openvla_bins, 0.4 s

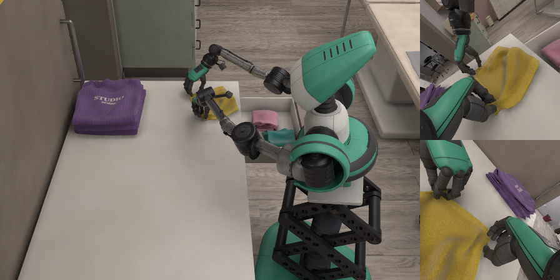R -63 -227 2232, -3 76 65, -89 28 -35, 24, tips 16 35 122, 21 75 125, 4 72 124, -13 73 122, -28 75 109. L -21 -112 2102, 0 73 69, 17 68 -72, 1, tips 15 -38 124, 21 -52 126, 4 -56 125, -13 -47 122, -28 -49 109. Base. Camera 2139, 1 -74 -67

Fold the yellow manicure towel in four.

128 129 129 128 128 128 69 128 125 129 128 128 128 128 126 128 128 125 128 128 125 128 128 128 128 128 128 128 0 128 128 128 128 128 128 128 128 128 128 128 128 128 128 128 128 128 128
